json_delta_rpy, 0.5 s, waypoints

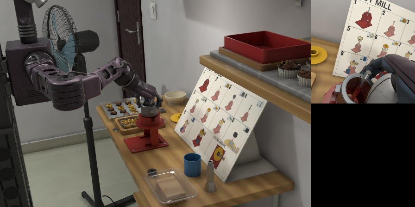R 424 -246 156, 11 31 -94, 94 -35 0, 52, tips 12 7 104, 20 72 105, 5 72 105, -8 36 47, -18 35 43. Base. Camera 51 -1515 666, 28 89 -36, 95 -32 -6

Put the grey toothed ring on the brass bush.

{"arm": {"position": {"x": 0.2, "y": 0.6, "z": -6.7}, "grip": 0.47, "thumb": {"thumb_x": 2.0, "thumb_y": 23.5, "thumb_z": -3.4}, "index": {"index_x": -1.5, "index_y": -11.4, "index_z": -1.0}, "middle": {"middle_x": 1.0, "middle_y": -10.0, "middle_z": -2.0}, "ring": {"ring_x": -0.1, "ring_y": -0.6, "ring_z": -0.4}, "little": {"little_x": 0.3, "little_y": -0.1, "little_z": 0.5}}}
